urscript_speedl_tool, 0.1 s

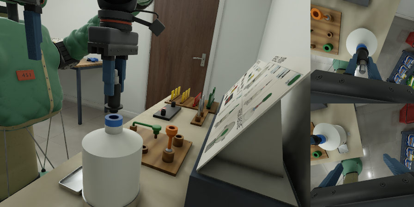R -223 36 270, 0 100 0, -36 0 -93, 110. L -81 105 402, 0 100 0, -40 0 -92, 27. Camera 394, 3 31 95, 100 -10 0

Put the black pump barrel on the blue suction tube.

speedl(in_tool([0.000, 0.000, 0.000, 0.00, 0.00, 0.00]), a=5) # right
rq_move(0) # right
speedl(in_tool([0.002, -0.007, 0.052, 0.00, 0.00, 0.00]), a=5) # left
rq_move(255) # left
